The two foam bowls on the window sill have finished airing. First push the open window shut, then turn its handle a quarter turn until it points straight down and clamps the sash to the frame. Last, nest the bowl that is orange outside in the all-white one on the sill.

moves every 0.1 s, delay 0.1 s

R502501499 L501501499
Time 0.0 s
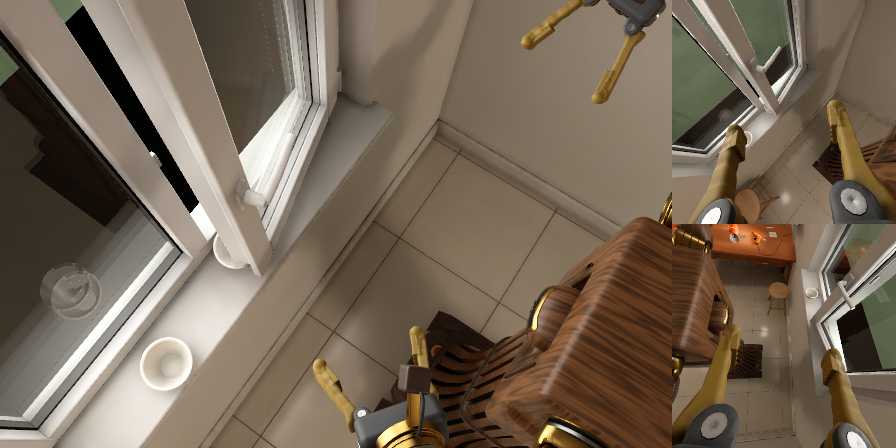C571 R571670359447568449433503574100e665677388 L507678273476559577595499531100e522695172

R502500498 L502500499
R502505498e485502502 L502504499e495500508
R502511498e485509501 L503511499e495507508
R502519499e484516501 L503518498e495515508
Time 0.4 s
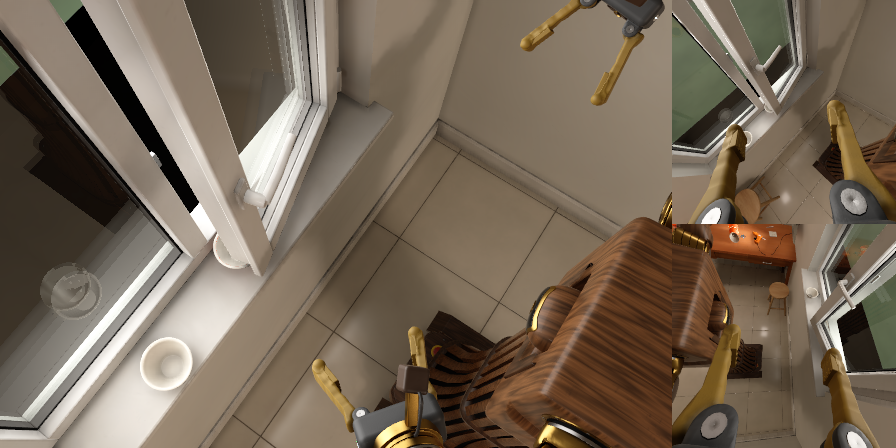C571 R571671359447568449433503574100e665678388 L507680273476559577595499530100e522697172

R502525499e485522502 L503524499e494521508
R502531499e486526503 L502530499e494525507
R502532499e487527503 L502532499e494526506
R502530499e486526503 L502530499e495525506
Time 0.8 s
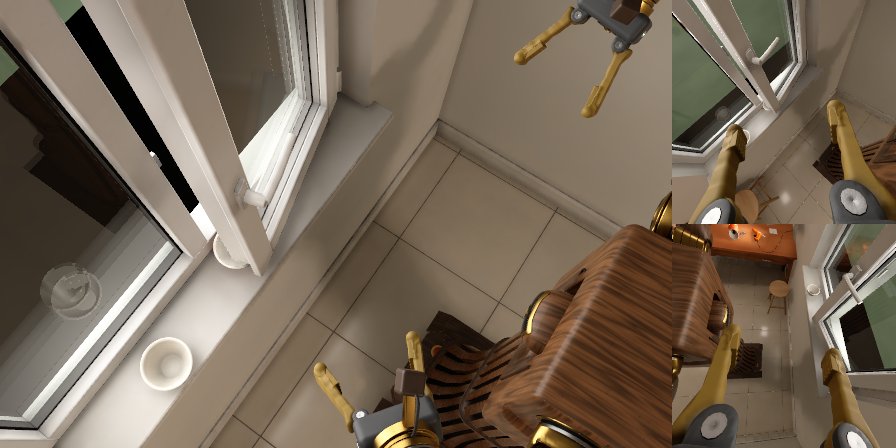C571 R571679359447568449433503574100e666685388 L507688273476559577595499530100e522703172

R502527498e486524502 L502527498e495523507
R502527498e485524502 L502526498e495522507
R502526498e485523501 L502525499e495521508
R502526499e485524501 L502526499e495522508
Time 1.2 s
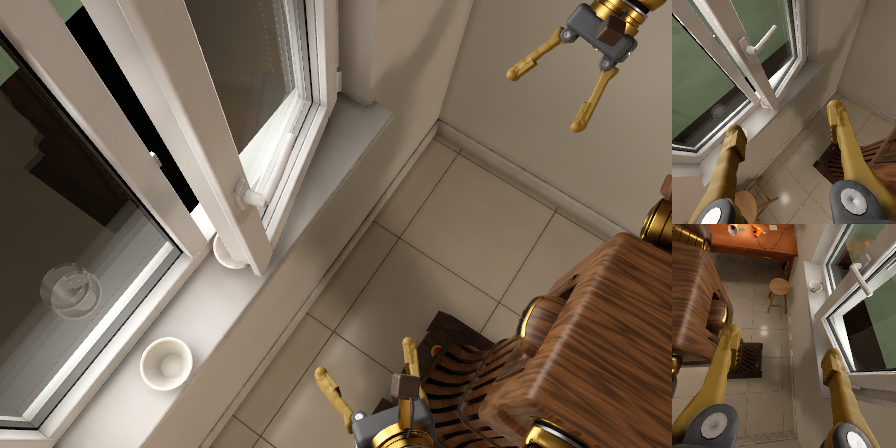C571 R571689359447568449433503574100e666694389 L507697273476559577595499530100e522713171

R502528499e486525502 L503528499e495523508
R502527499e486525502 L503527499e495523507
R502527498e486524502 L502526499e495523507
R502526498e486524501 L502525499e495522508
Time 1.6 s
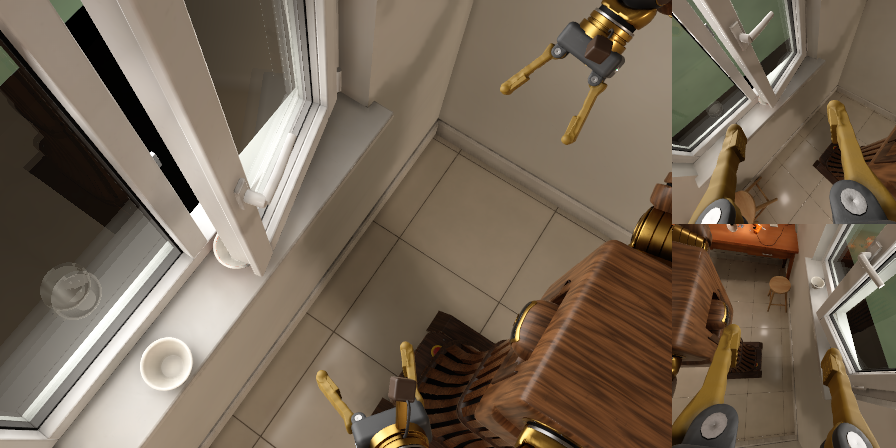C571 R571698359447568449433503574100e666703389 L507707273476559577595499530100e522722171

R502527498e485525501 L502526499e495523508
R501528499e486526502 L502528499e495524507
R501527499e486525502 L502527499e495523507
R501526499e486524502 L502527499e495523507
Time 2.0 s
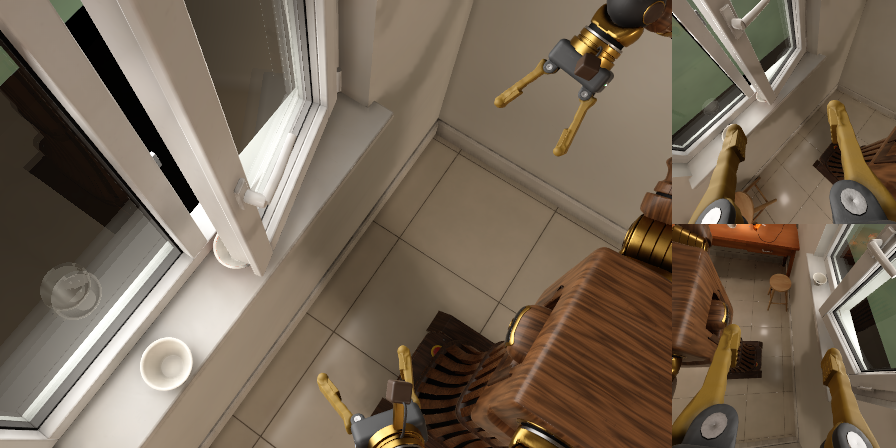C571 R571708359447568449433503574100e666715389 L507717273476559577595499530100e522733171

R502525498e486523501 L502525499e495522507
R502522498e485522500 L502521499e495520509
R502516498e484517500 L502515499e495515509
R502509499 L502508499
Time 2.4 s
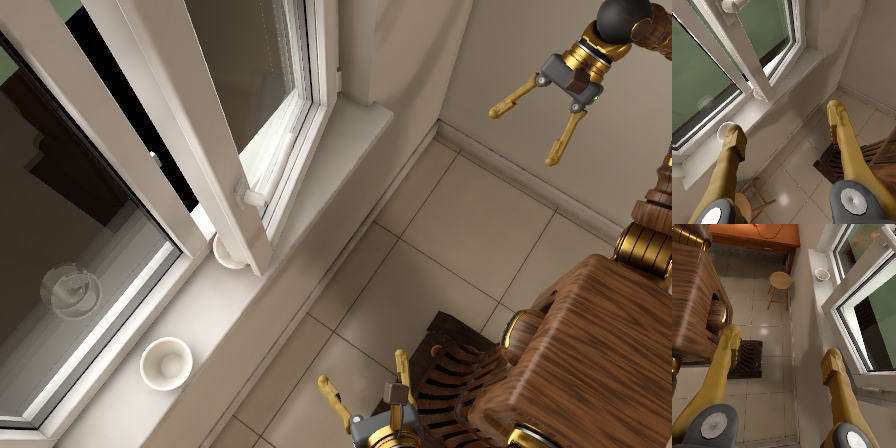C571 R571715359447568449433503574100e665721389 L507724273476559577595499530100e522740172

hold
hold
hold
R499500498500498502500 L498504501501500499497
R495500498500496505496 L492508504501499498487e489504509
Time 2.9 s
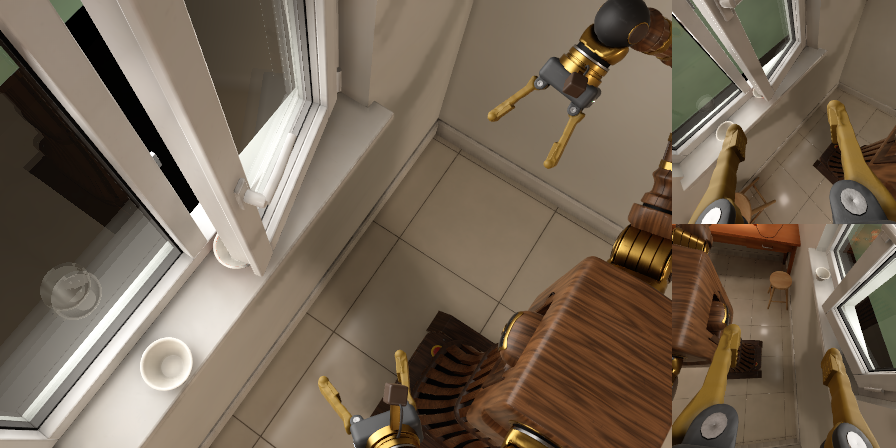C571 R571717359447568449433503574100e665724388 L507725273476559577595499530100e522742172

R489499497500492511500 L481517510502499496500
R482498496500488516495 L470525516503498495489
R474498495500484523500 L461533521504498493500
R468498494500482528495 L455538524504497492487
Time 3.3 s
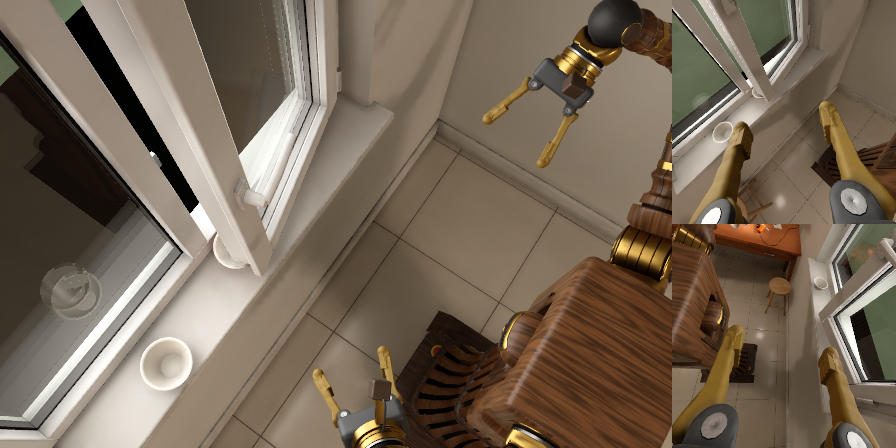C571 R568717358445563445428496569091e664726390 L502730276477559578595495531077e520745173

R462498493501482533500 L452541526504497491500
R459497493501484536495 L451542528505497491486
R456497494501487538500 L453543529505497491500
R455497493502491539494 L453543530505497492486
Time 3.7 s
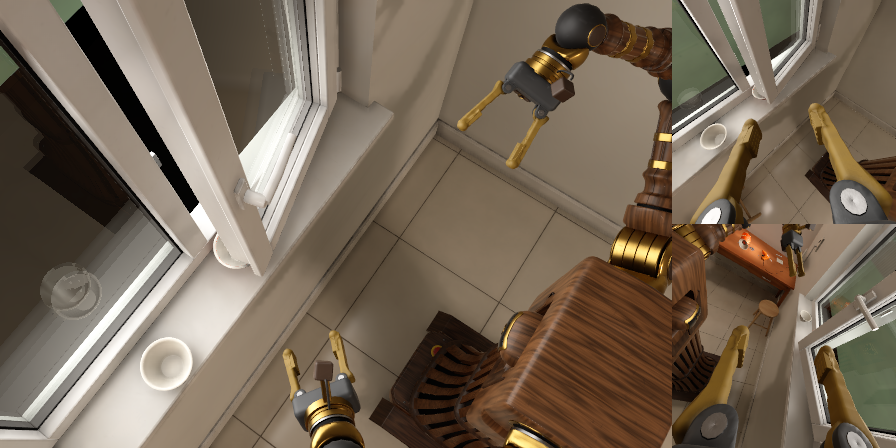C571 R554716356438541433422466552081e656732395 L485744286481557580593483534052e515749176

R452497494503496540500e459526515 L454544531505497492500
R450497494505501540494 L455544532505497492487
R448497494507506539500 L457545533505497491500
R446497495509511537493 L458545535505496491490
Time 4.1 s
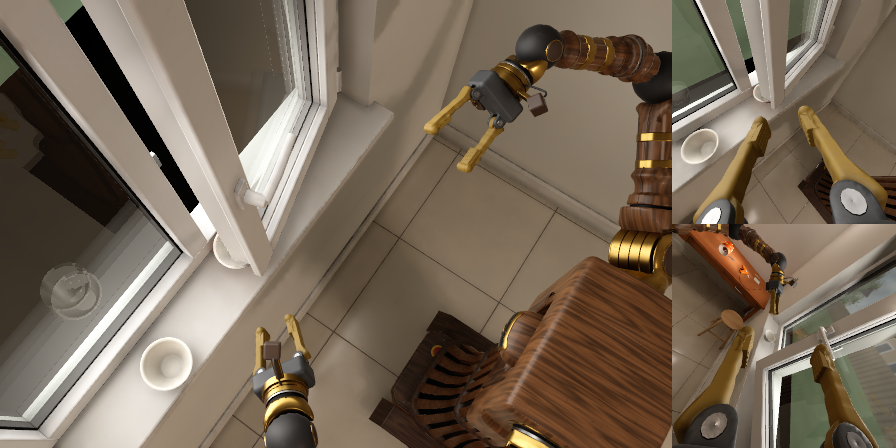C571 R540715355431518430438436546069e650738398 L471757296484555582590473535030e511749181

R445498495512517533500 L460545536505496492500
R444498495515521529494 L461545537504496492496
R444499495518525524500 L462545538504497492500
R445498493521527519494 L463545539505497492500
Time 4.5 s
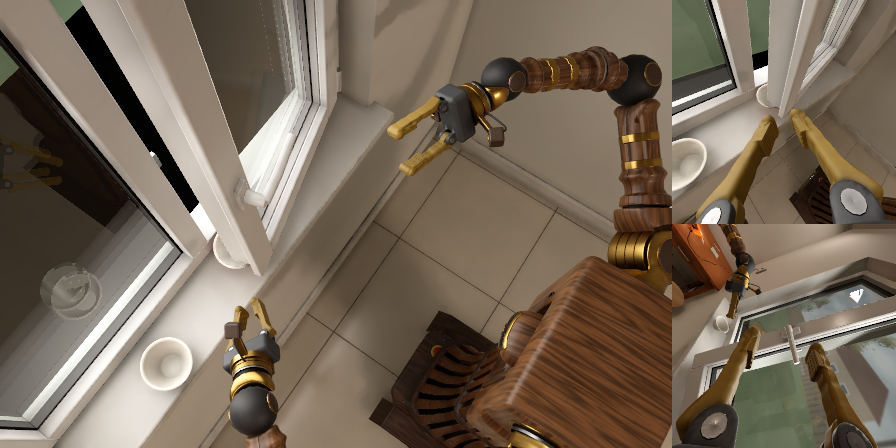C571 R522715354418497443474413543056e640741400 L457772308487553584585463537016e504751192

R447499493524527512500 L465546539505497492500
R451499494526527507496 L466546540505497492500
R458498496525525503500 L468545540505497492500
R467497499522522500500 L469545541505497492500
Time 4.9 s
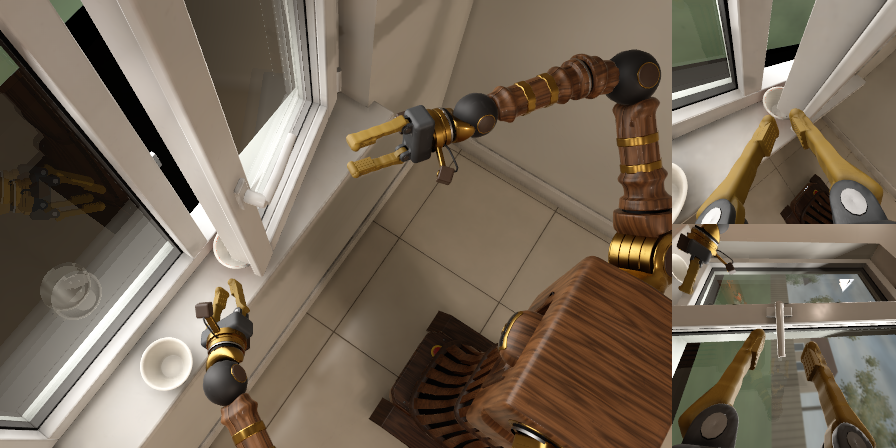C571 R503716353406493466498403524046e631723389 L445787321490550586580453537016e497757208

R477496501517518499500 L472542539504497493500
R485496501512513498500 L478537537504497493500
L488528530503499495500e507537579
L497520522503500496500
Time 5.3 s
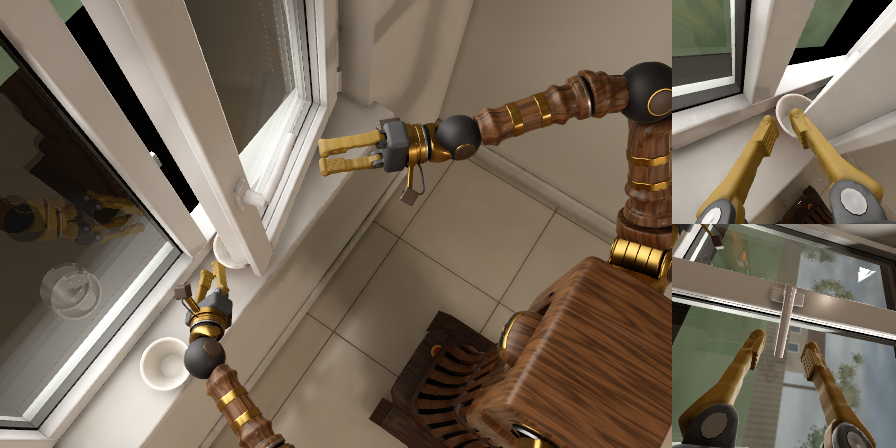C571 R493716353401499486501400503046e626705369 L434801334492548588575445537016e494768228

L503511512
R502498498
hold
hold
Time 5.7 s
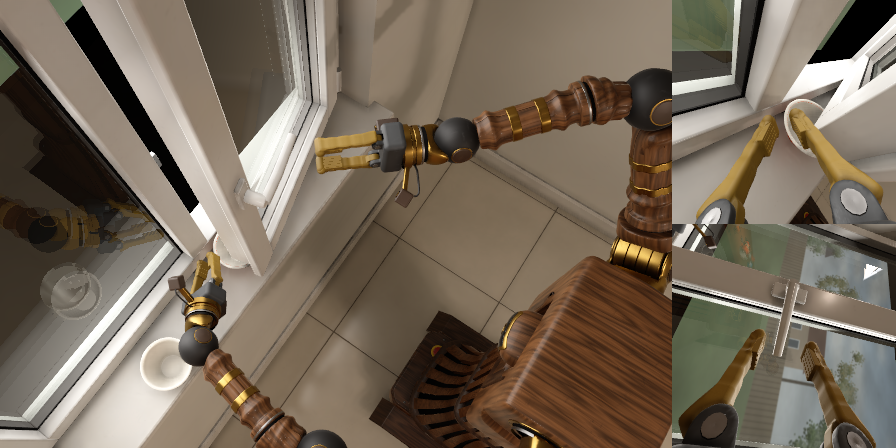C571 R492716354401500489500400500046e625702366 L431807339493546589572441536016e495775239

hold
hold
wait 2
R503498496
R504498496
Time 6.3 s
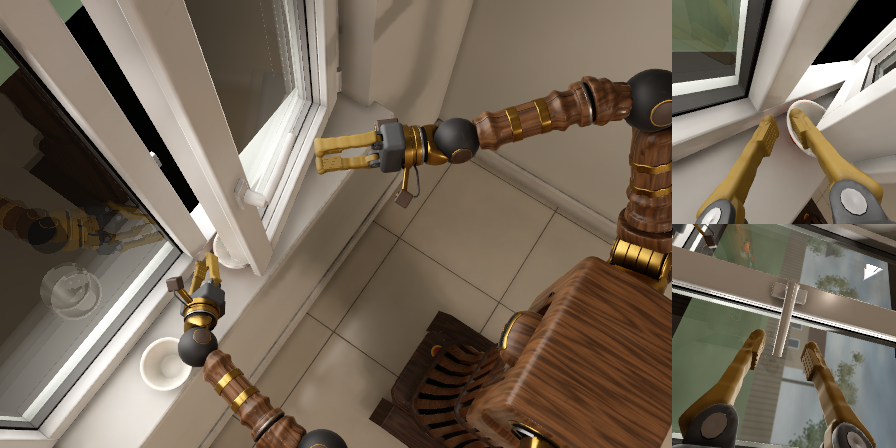C571 R492716354401500489500400500046e625702365 L430807339493546589572441536016e495775239

hold
hold
hold
hold
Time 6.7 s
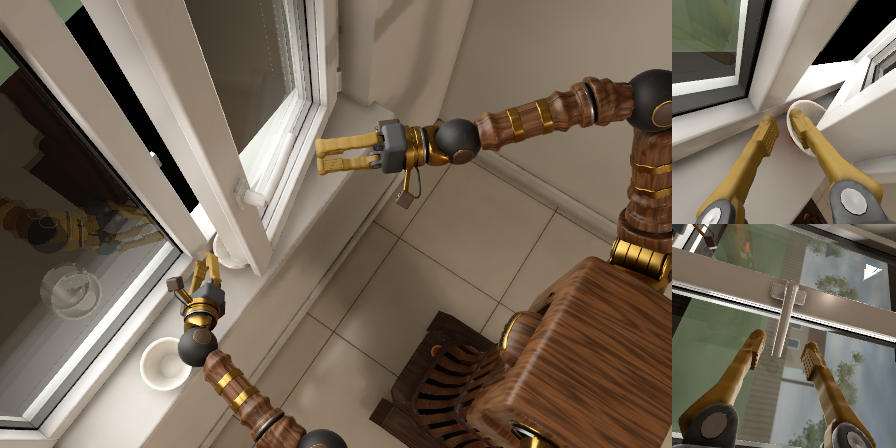C571 R492715353401500489500400500046e626702365 L430807339493546589572441536016e495775239

L515500504
L517503507
L519507511499503500500
L519510513
L519511513
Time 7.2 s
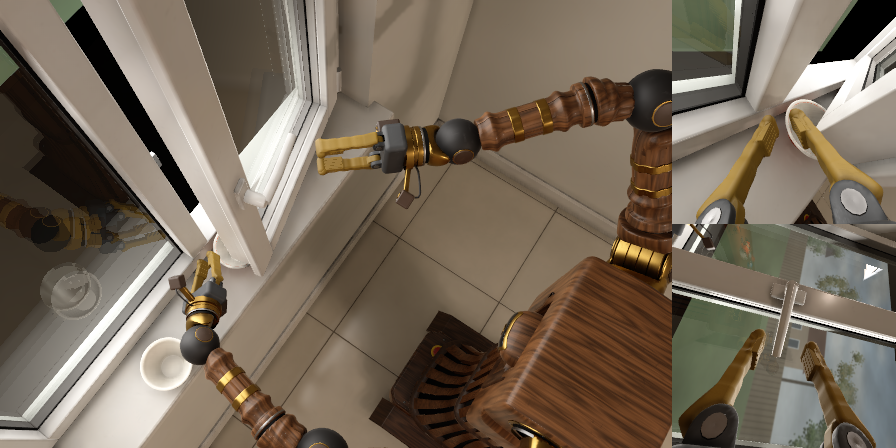C571 R492715353401500489500400500046e626702365 L431809341493546589572441536016e496775240

L520510511
L519507508
L519505505
L518504504
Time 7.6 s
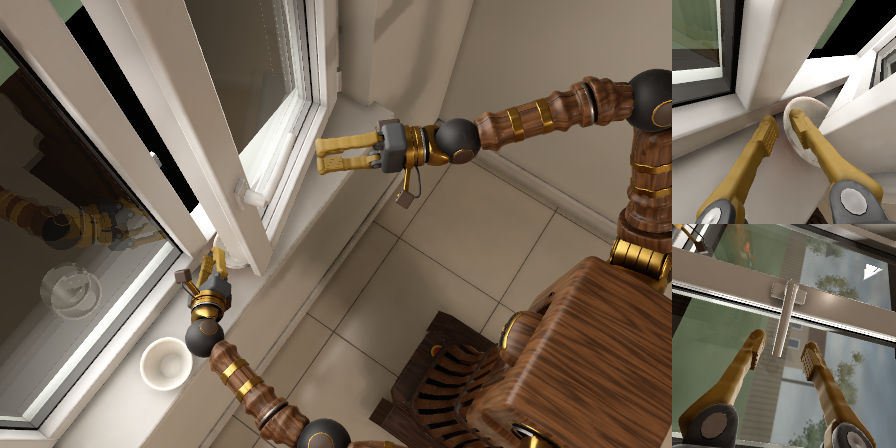C571 R492715353401500489500400500046e626702365 L433813344494546588572441536016e496777243

L517502503
hold
L515498502
hold
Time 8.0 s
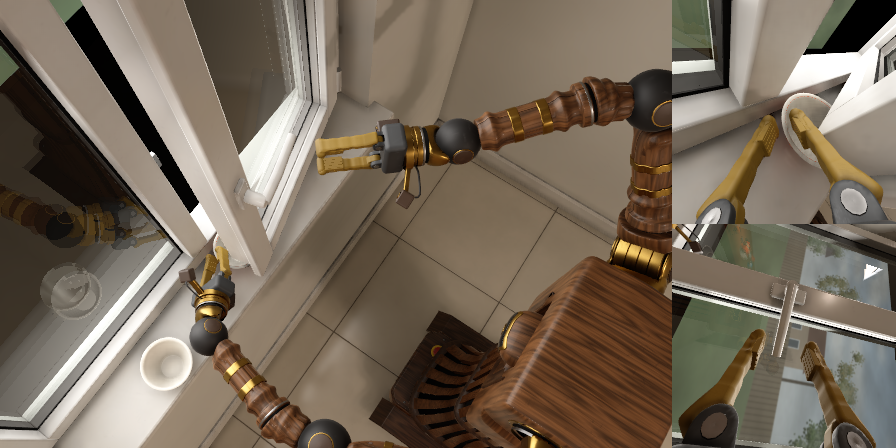C571 R492715353401500489500400500046e626702365 L434815345493546588572441536016e497778243

L514497502500502501490
hold
hold
hold
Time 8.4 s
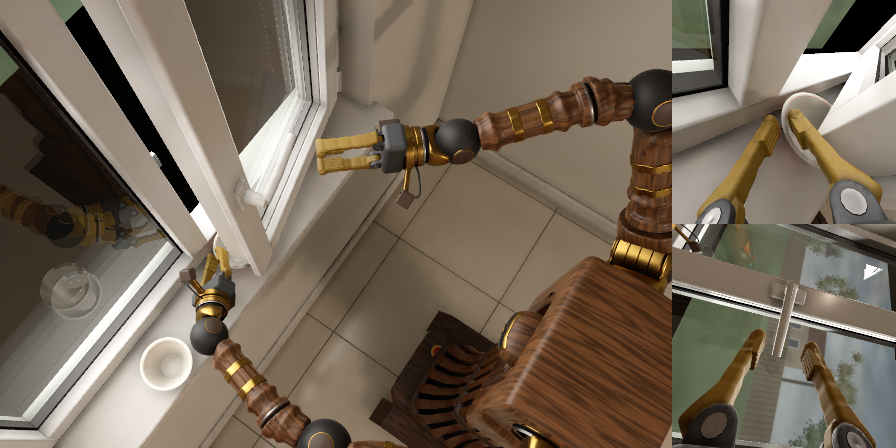C571 R492715353401500489500400500046e626702365 L434815345493546588572441536007e497778243

L514496501500502500500
hold
hold
hold
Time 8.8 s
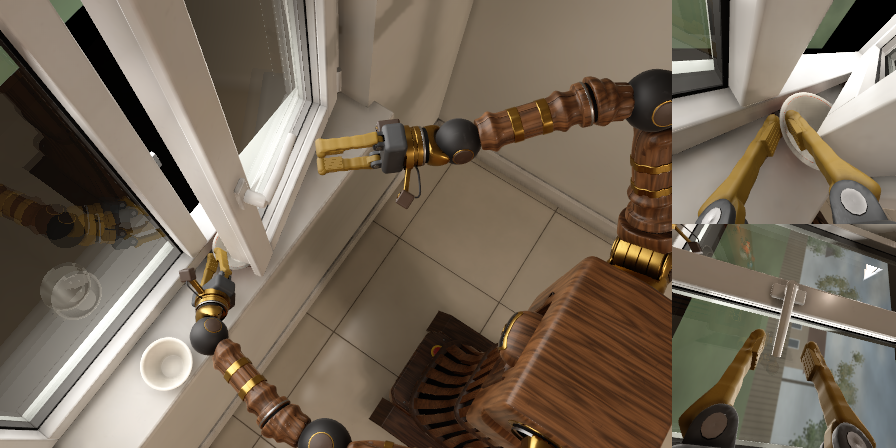C571 R492715353401500489500400500046e626702365 L434815345493547588572441536006e497778244

hold
L512497498500500501500
L508497492500498501500
L501497482499493501500
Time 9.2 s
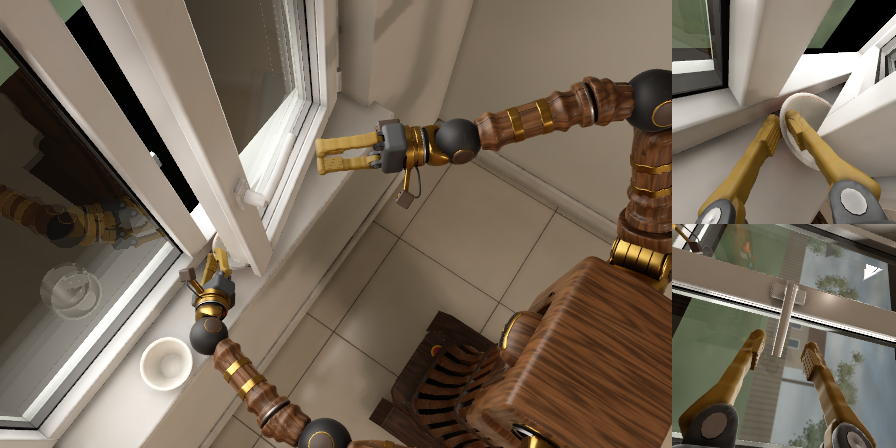C571 R492715353401500489500400500046e626702365 L434815345493547588572441537006e497778243

L494497472499489502500
L491497464499485502500
L489497457499483501500
L486496452499480501500
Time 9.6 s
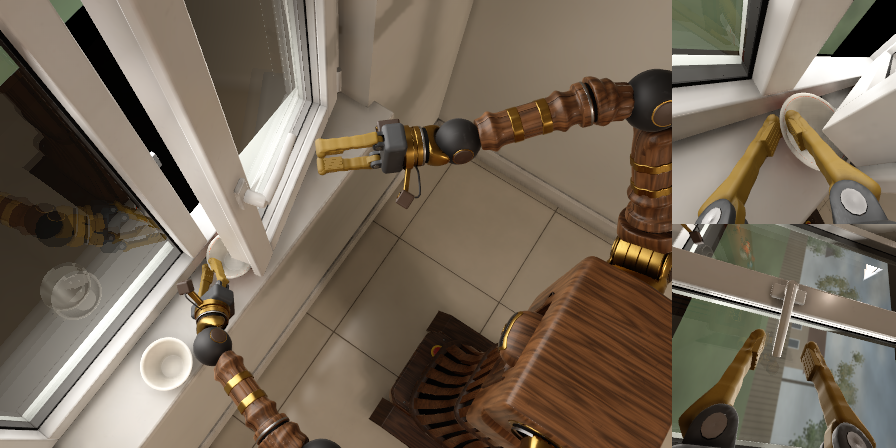C571 R492715353401500489500400500046e626702365 L431815336481547586568443546006e495775229

L484494448500480501500
L485487449500481501500
L487478450500484501500
L488466453499488501500
